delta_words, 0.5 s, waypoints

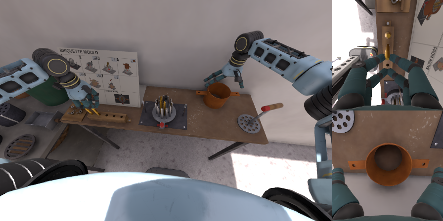R 307 433 438, 0 100 1, -100 0 5, 112, tips 19 -91 115, 19 94 113, -19 94 113, -19 -93 114. L -348 428 306, 0 100 0, 12 0 99, 5, tips 19 10 131, 19 -11 131, -19 -6 130, -19 5 130. Base. Head 7 57. Camera 1368, 0 84 54, 100 0 0

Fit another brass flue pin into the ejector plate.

R right 0t500497497i500500500m500500501r500499500 L right 30 up 93 away 3 ccw 1 close 5t500488494i500519491m500515492r500485492 B500500500
